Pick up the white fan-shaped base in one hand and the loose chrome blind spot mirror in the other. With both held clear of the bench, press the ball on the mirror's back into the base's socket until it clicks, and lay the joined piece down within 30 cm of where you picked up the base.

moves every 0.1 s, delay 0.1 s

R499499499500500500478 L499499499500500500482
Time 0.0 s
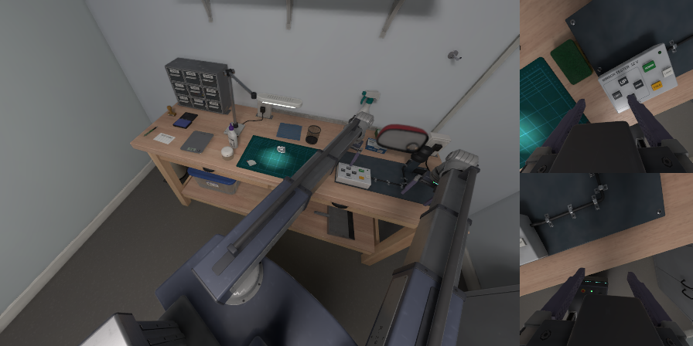C551 R671676350500600500574500432080e654614331 L609676407500600500574500432080e591614389

R491498506502500503500 L492499499501501499500
R479498517506499508500 L479499497501503499500
R463495531510498514500 L463498496502505498500
R451491540513497519500 L452498496503506498500
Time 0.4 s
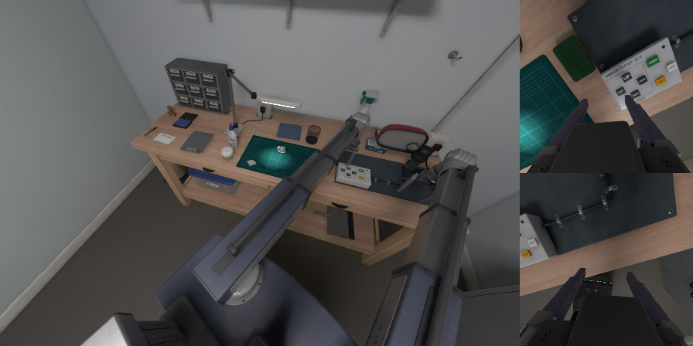C551 R666676354493600505574508433073e653614332 L604677407501600501572500430065e588614388

R444485544515497522500 L445498497504507498500
R442479544516496523500 L443498498505508498500
R442473543516496524500 L442498500505509498500
R443468541516496524500 L442497502506510498500
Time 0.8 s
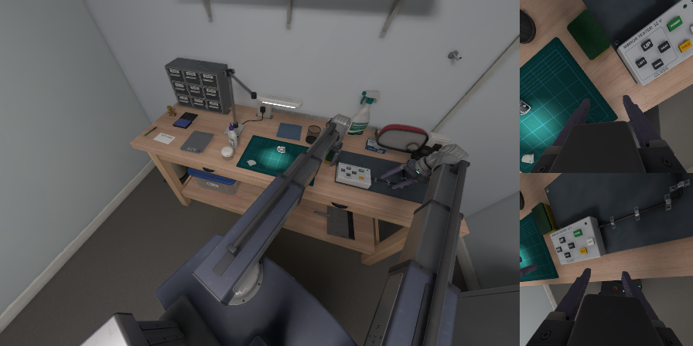C551 R645671371465591523570541441058e651614337 L583676406504600506565502424062e568614383

R445462538516496525500 L443497504507510498500
R446457536517495525500 L443497506507511499500
R448452532517494525500 L444496508508511500500
R451448528517494525500 L444496511508511501500
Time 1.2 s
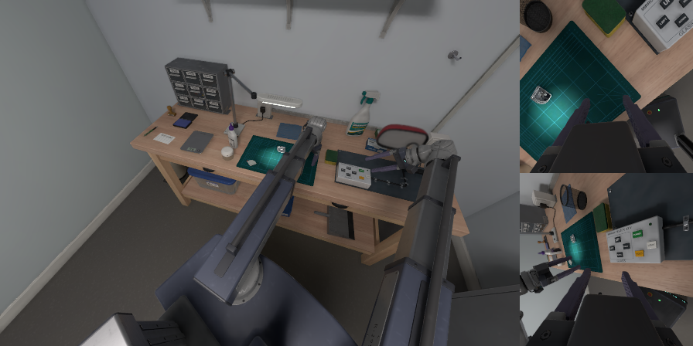C551 R624657386437568537554573458058e648614343 L561676408508599514553507416062e546614378

R455443525517494526500 L444496512509511501500
R459440521516494526500 L444495513509511502500
R465438517516494525500 L445495513509512503500
R469436513517494525500 L444494515509512504500
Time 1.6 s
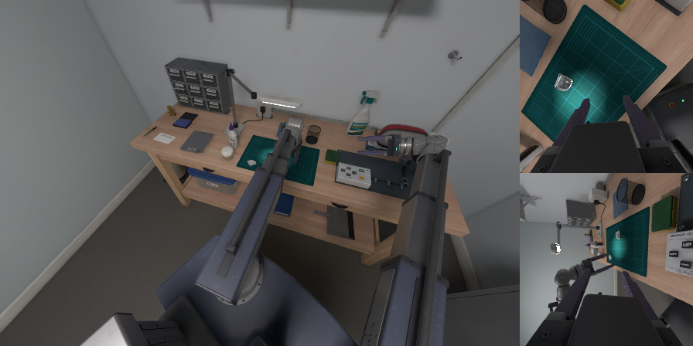C551 R607636396416535542529594479058e645614348 L539674413510597524540518410062e526614375

R476441508515495523500 L451494514509510504500
R483452504512496518500 L461495511507508504500
R491469501507497512500 L476496506505505503500
R497484500
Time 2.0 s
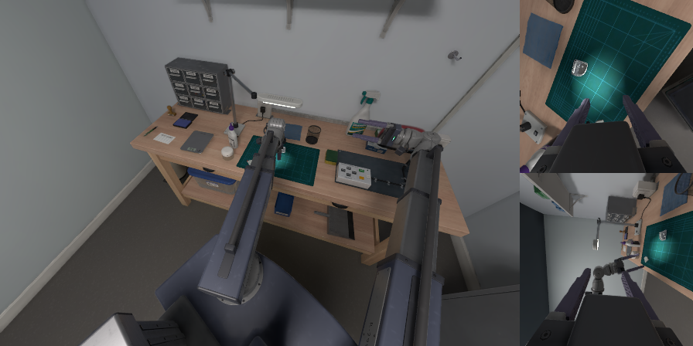C551 R598616399408503540503600498058e642614353 L522673418509594532526529408062e511614374

hold
R500498499501500500500 L500499500
hold
hold
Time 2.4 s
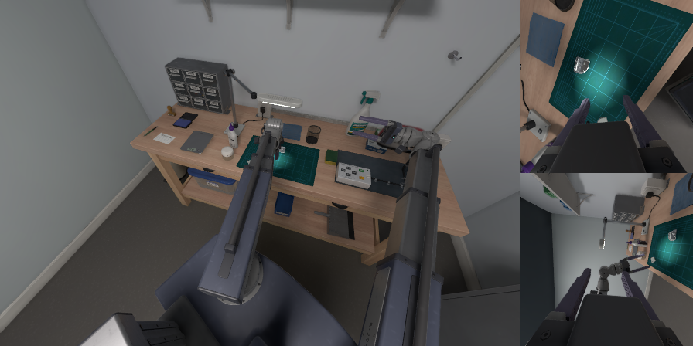C551 R598614399408500539500600500058e641614354 L520673419509594533525530408062e508614373

hold
hold
L501499498
R500498498
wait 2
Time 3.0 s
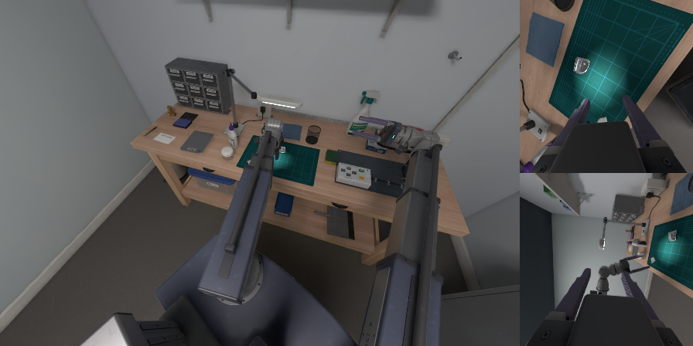C551 R598614399408500539500600500058e641614354 L520673419509594533525530408062e509614373

hold
R500500499
R500504499e500505500 L500504499e500505500
R500512499e500513500 L500512499e500513500
R500521499e500521500 L500521499e501521501
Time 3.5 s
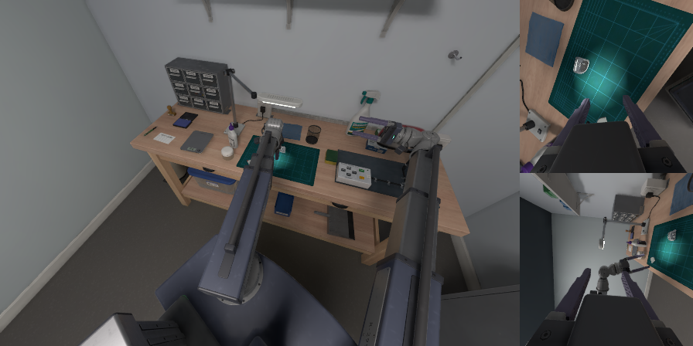C551 R598614399408500539500600500058e641613354 L520673418509594533526530408062e509613373

R500527500e500524500 L500528500e501524503
R500530499e500525500 L500530500e501525504
R500528499e500525500 L500529500e501525503
R500527499e500524500 L500529499e501524502
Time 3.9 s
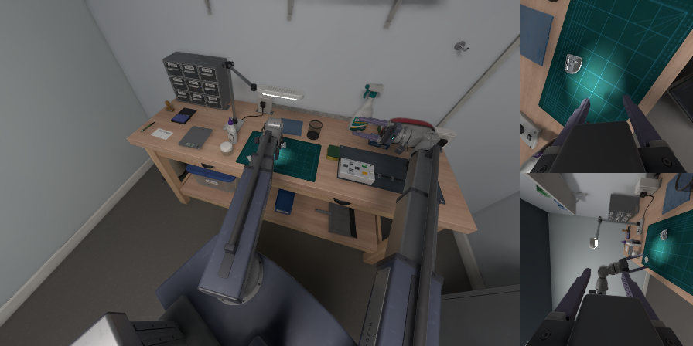C551 R598615399408501539501600500058e641612354 L520673419508594532525529408062e509612374

R500525499e500524500 L500528499e500524500
R500520499e500524500 L500523499e500524497
R500512499e500517500 L500515499e500517496
hold
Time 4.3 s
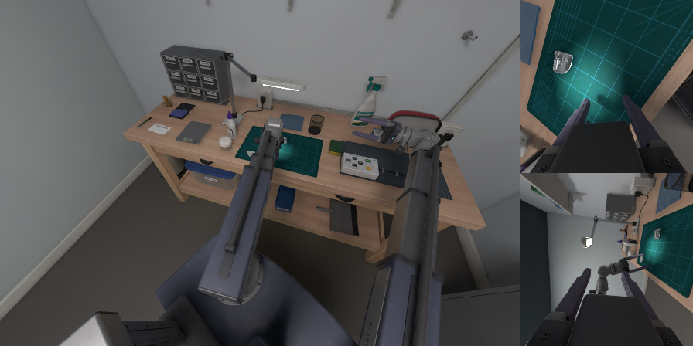C551 R598614399408500539500600500058e641612354 L520673419508594533526530408062e509612374

hold
L498498500499500500500
L488501503496498501500
L476504508492495502500
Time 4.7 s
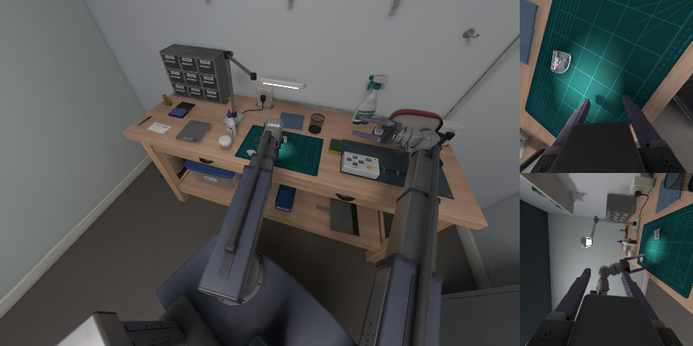C551 R598614399408500539500600500058e641614354 L520673419508594533526530408062e509614373

L462506512488492502500
L453507513486491503500
L447506512484490503500
L447504510484490502500
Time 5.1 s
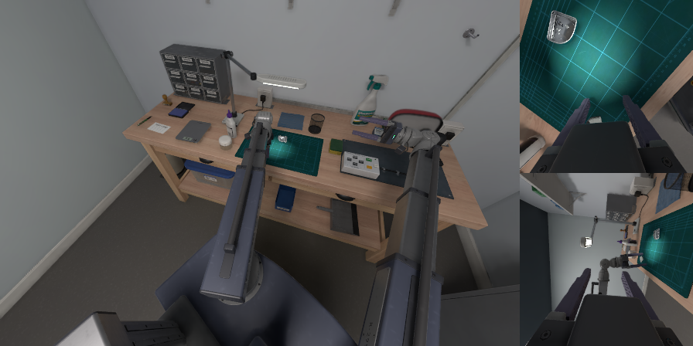C551 R598614399408500539500600500058e641614354 L504675423503598518534516407062e501614385

L456502507486492501500
L467500504490494501500
L482499501494497501500
hold
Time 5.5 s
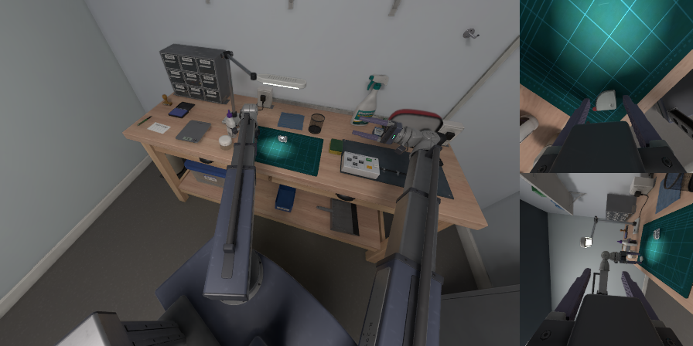C551 R598614399408500539500600500058e641614354 L489677426500600501544501410062e488614400

hold
hold
hold
R500500499 L500500500
R500501499 L500501499
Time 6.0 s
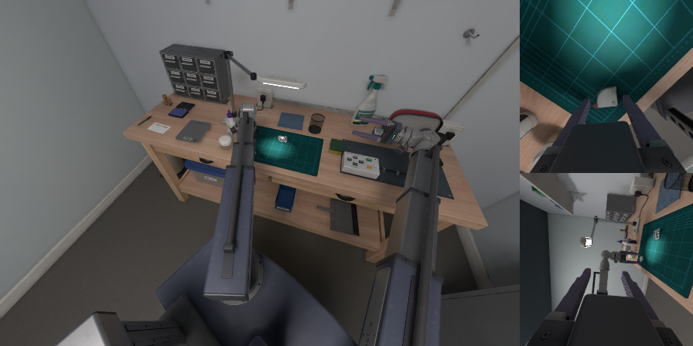C551 R598614399408500539500600500058e641614354 L488676426500600499544500410062e487614401

R501502499 L500502499
R501503499 L500503499
R500503499 L500503500
R500502499 L500503499
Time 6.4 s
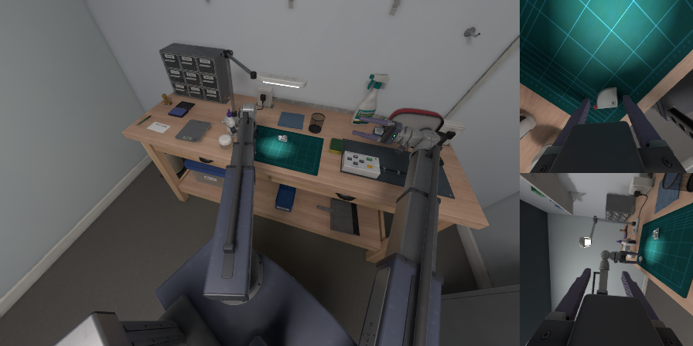C551 R598614399408500539500600500058e642613354 L488676426500600500544500410062e487613401

R500501499
L500500499
hold
hold
L501500499500500500476
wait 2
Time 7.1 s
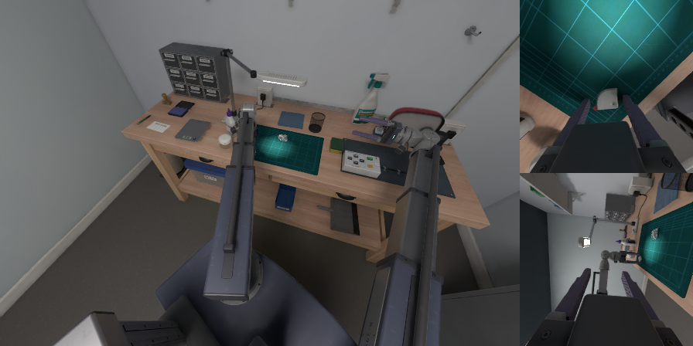C551 R598614399408500539500600500058e641614354 L488676426500600500544500410062e487614401

hold
hold
hold
hold
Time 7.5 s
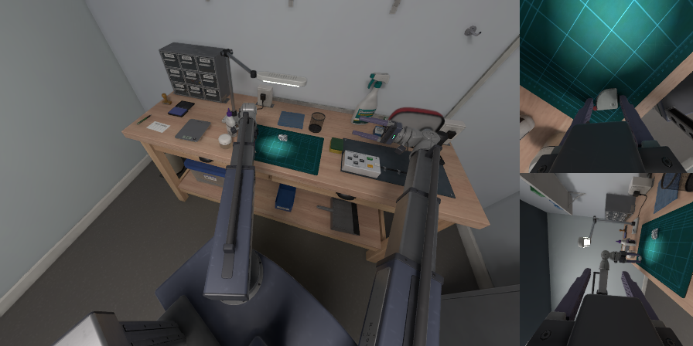C551 R598614399408500539500600500058e641614354 L488676426500600499544500410045e487614401

L500500499500500500493
hold
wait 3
L500499499
R500496499 L500496499
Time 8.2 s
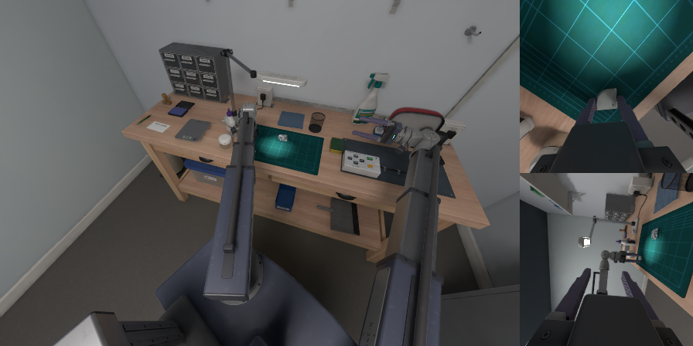C551 R598614399408500539500600500058e641614354 L488676426500600499544500410041e487614401

R500492499e500494500 L500493499e500494499
R500491499e500493500 L500491499e500493499
hold
hold
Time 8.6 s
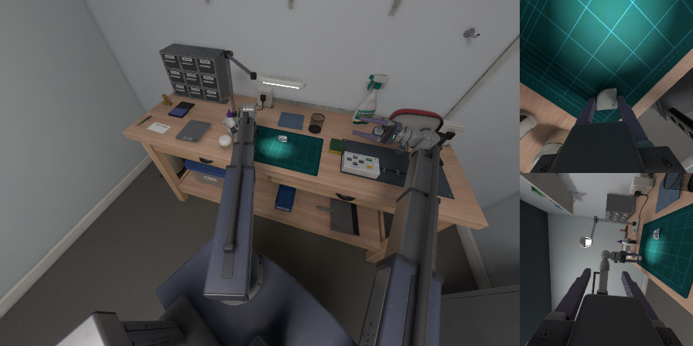C551 R598614399408500539500600500058e641614354 L488676426500600499544499410041e487614401

hold
L500499500
hold
L501499499
R500498502 L513499500500501495500
R499498506 L528498501500504489500
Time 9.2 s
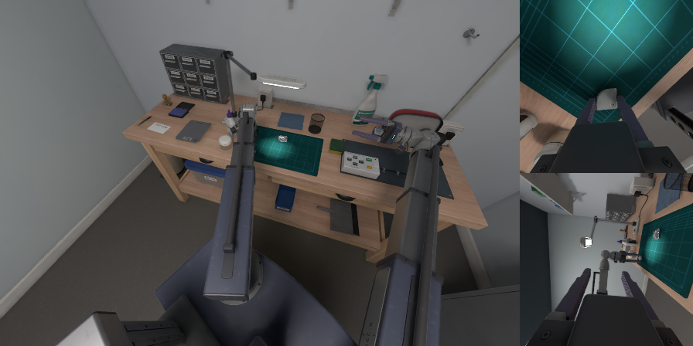C551 R598614399408500539500600500058e641614354 L488676426500600499544499410041e487614401

R498499511500499500500 L546495503499507483500
R498499514500498500500 L558491503499509478500
R497499516500498500500 L565486502499511475500
R496498516500498500500 L565481501499511474500
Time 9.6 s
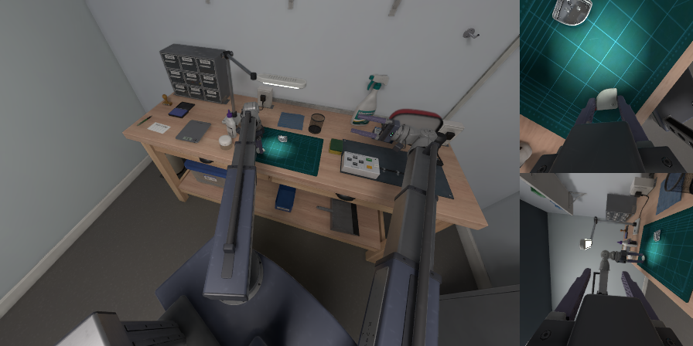C551 R597614403407500538500600500058e641614358 L503675427520598497536490407041e490614404

R495498515500498500500 L563476500499511473500
R494498515500498500500 L561471500500510473500
R492499515 L559467499501510473500
R491499514500498500500 L556464498501510474500
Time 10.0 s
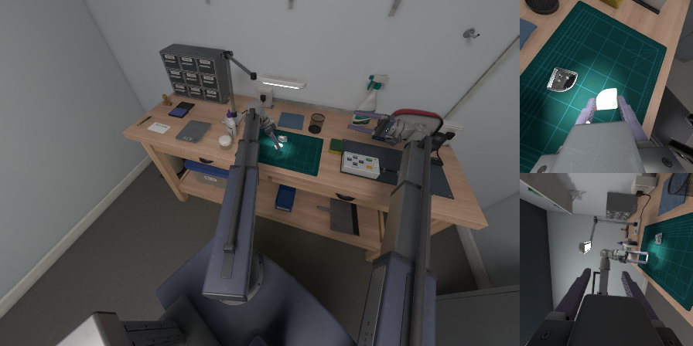C551 R595614410406500535500600500058e641614366 L528667428551585491516480403041e494614408

R490499513 L552460498502510473500
R489498512500498500500 L548456498502509473500
R487498511500498500500 L545453498502509473500
R486498510500498500500 L542451497502508473500
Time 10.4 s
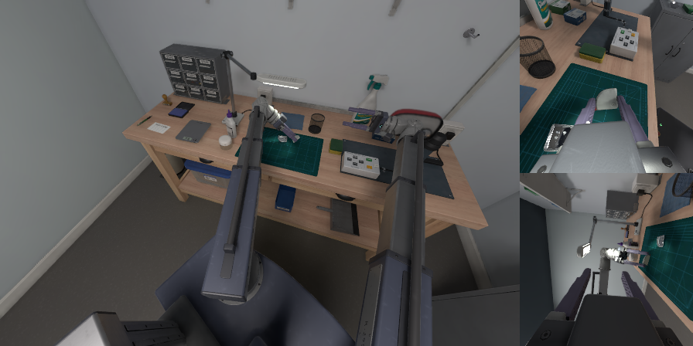C551 R592614415406500533500600500058e638614373 L549653427576563484496480402041e498614412

R486499508500498500500 L538448497503508473500
R485499507 L533446497503507473500
R484498505500499500500 L528445497504507472500
R483498505500499500500 L524444497504506473500
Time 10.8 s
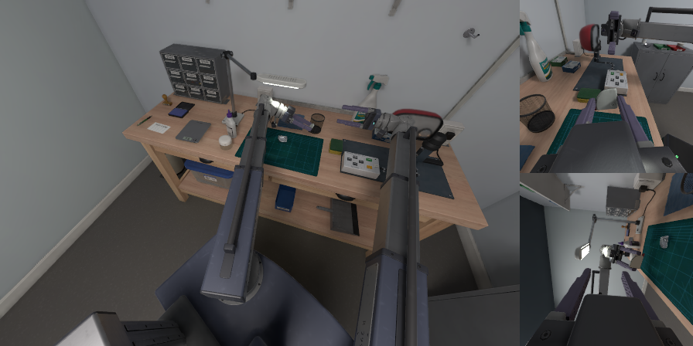C551 R586614419405500531500600500058e634614378 L564635427591533476479488403041e503614416

R483498504 L518451498503505476500
R483499504 L512461499502503482500
R485499503 L506476499501502489500
R489498502 L502488498
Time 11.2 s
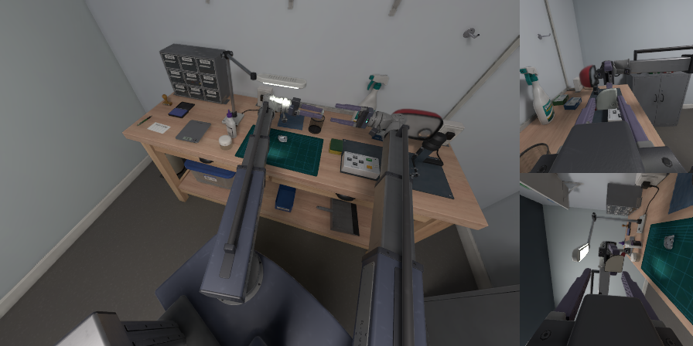C551 R579614422405500530499600500058e628614380 L571617426595505471471500404041e507614420

R494498500 L500496498500500499500
hold
hold
hold
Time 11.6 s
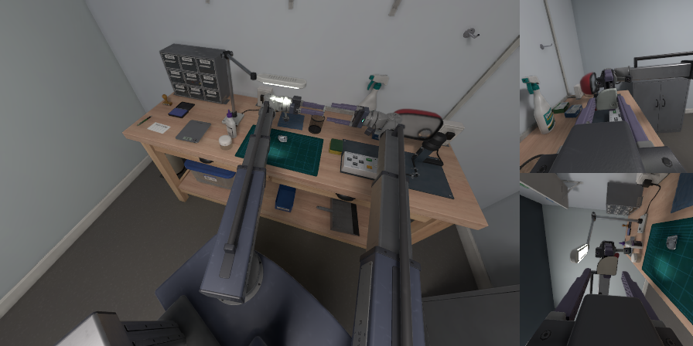C551 R576614422405500530499600500058e625614381 L572614426595501470470501405041e508614420

hold
L500498499
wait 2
R496498500
R490498502 L500498498
R486499503
R487499503
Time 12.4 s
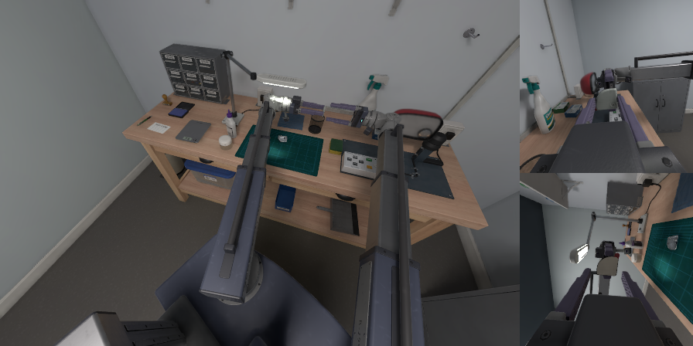C551 R575614423405500530499600500058e624614381 L572614426595501470470501405041e508614420

R492499501
R497498500501501500500
hold
hold
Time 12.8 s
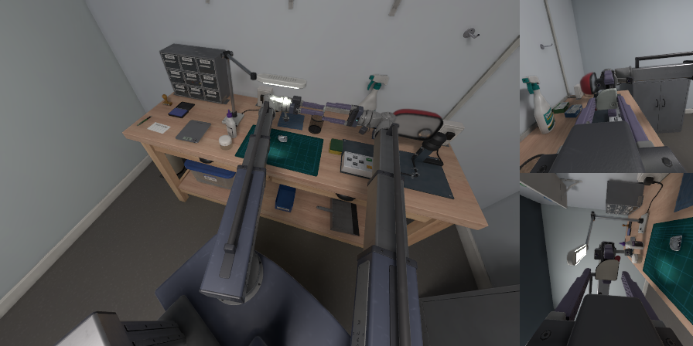C551 R571614424405500530500600500058e621614382 L572614426595500470470501405041e508614420

hold
R500499498500500500477
hold
hold
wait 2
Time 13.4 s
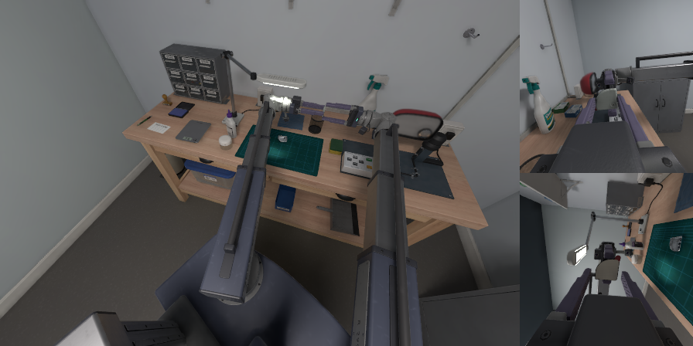C551 R571614424405500531500600500052e620614382 L572614426595501470470501405041e508614420

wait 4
R501498499500500500490
hold
hold
hold
